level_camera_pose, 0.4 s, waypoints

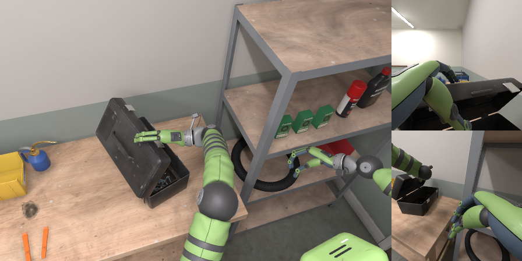R 426 933 607, -51 86 -2, -44 -25 87, 21, tips 15 23 147, 23 59 143, 6 59 143. L -129 917 719, -74 61 29, 66 58 47, 96, tips 15 15 143, 23 -95 144, 6 -96 144. Camera 2094, 4 76 64, 100 -6 0
R606733402449586498456475587021t500500500i500500500m500500500 L468729430426561529566558547096t500500500i500500500m500500500

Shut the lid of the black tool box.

R606733402449586498456476586021i500500501 L478740438413545519549582531095t499501500i501499500m500501500
